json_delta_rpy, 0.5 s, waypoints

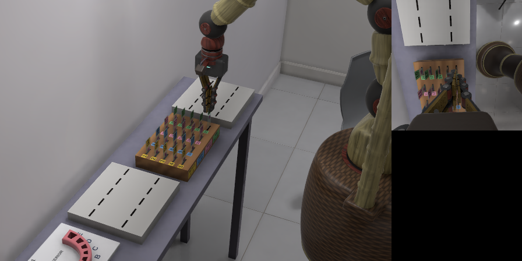R 570 55 132, 0 -1 -100, -95 -30 1, 0. Base. Camera -365 1246 1083, 52 -63 -57, -76 -65 3

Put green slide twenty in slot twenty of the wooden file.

{"arm": {"position": {"x": 0.2, "y": -0.2, "z": -12.5}, "rotation": {"roll": 0.0, "pitch": -0.1, "yaw": 0.0}}}
